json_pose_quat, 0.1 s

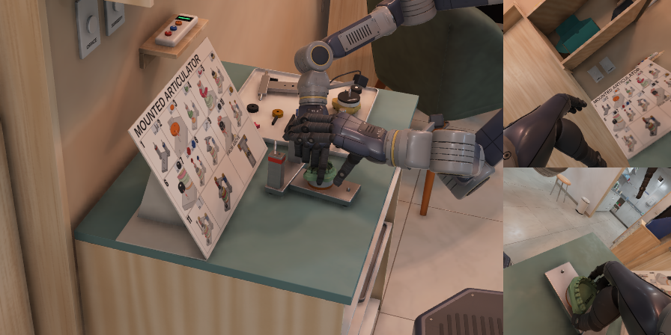R 535 88 50, -3 1 -100, -13 99 2, 46, tips 16 5 124, 15 87 126, 6 45 63, -10 43 56, -22 42 51. L 532 387 278, 65 -18 -74, -71 19 -68, 96, tips 15 12 123, 21 -106 124, 4 -106 125, -13 -107 122, -28 -104 102. Base. Camera 493 1594 1054, 10 -82 -56, -99 -14 3
{"right": {"position": [0.535, 0.088, 0.050], "rotation": [0.013, 0.064, -0.998, -0.008], "gripper": 0.046, "thumb": [0.016, 0.005, 0.124], "index": [0.015, 0.087, 0.126], "middle": [0.006, 0.045, 0.063], "ring": [-0.010, 0.043, 0.056], "little": [-0.022, 0.042, 0.051]}, "left": {"position": [0.532, 0.387, 0.278], "rotation": [0.220, -0.569, 0.738, -0.288], "gripper": 0.096, "thumb": [0.015, 0.012, 0.123], "index": [0.021, -0.106, 0.124], "middle": [0.004, -0.106, 0.125], "ring": [-0.013, -0.107, 0.122], "little": [-0.028, -0.104, 0.102]}, "base": [0.000, 0.000, 0.000]}

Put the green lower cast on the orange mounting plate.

{"right": {"position": [0.536, 0.088, 0.061], "rotation": [0.014, 0.060, -0.998, -0.008], "gripper": 0.049, "thumb": [0.016, 0.002, 0.124], "index": [0.016, 0.090, 0.126], "middle": [0.006, 0.044, 0.063], "ring": [-0.010, 0.042, 0.056], "little": [-0.021, 0.041, 0.052]}}
